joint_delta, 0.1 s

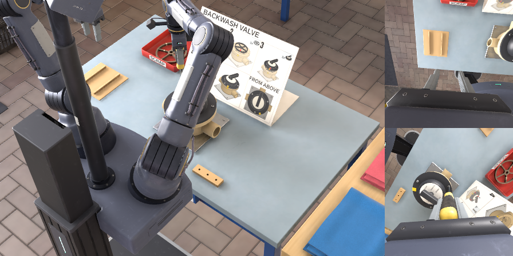R joints -22 53 32 74 -40 78 -73, 458 95 255, 0 0 -100, 71 71 0, 29. L joints 3 -4 -15 108 -22 70 -12, 325 377 307, 0 0 -100, 0 -100 0, 46. Torso joints 566. Base. Camera -645 -980 1540, 50 47 -73, 65 -76 -5

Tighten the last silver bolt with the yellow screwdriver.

R466484434506548474790471 L500500500499500500500500 B500500500
